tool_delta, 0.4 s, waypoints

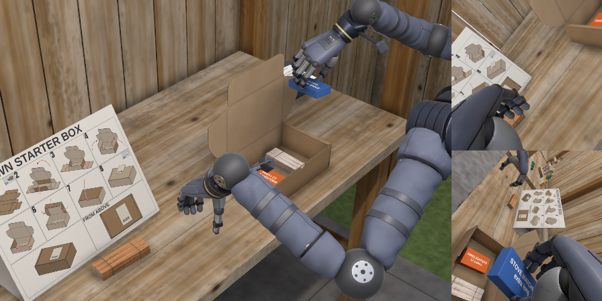R 222 887 1561, -25 94 22, -80 -7 -60, 43, tips 15 15 125, 20 75 126, 5 72 125, -13 66 121, -28 69 109. L -33 1023 1189, -5 100 -4, 52 -1 -85, 65, tips 15 -7 124, 21 -88 125, 4 -87 125, -13 -88 121, -27 -90 109. Base. Camera 1180, 0 58 82, 100 -1 0

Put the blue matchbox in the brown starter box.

R516505648489488478485t501514498i500488498m499497499r500500500l500500500 L383401557500491483501t500501500i500500500m500500500r500500500 B500500500
